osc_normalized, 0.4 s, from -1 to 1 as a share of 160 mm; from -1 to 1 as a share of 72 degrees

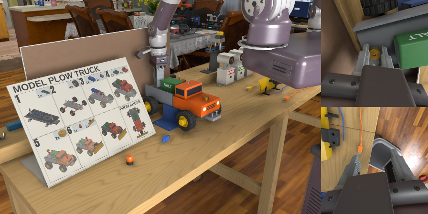R 350 -340 970, 1 0 -100, -73 -69 -1, 66. L 519 315 923, 0 0 -100, -100 5 0, 23. Base. Camera -576 747 1329, 85 -34 -40, -38 -93 -2

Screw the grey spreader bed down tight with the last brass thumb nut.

[0.000, 0.000, 0.000, 0.000, 0.000, 0.000, -0.40, -0.002, -0.001, -0.001, 0.000, 0.000, -0.053, 1.00, 0.000, 0.000, 0.000]
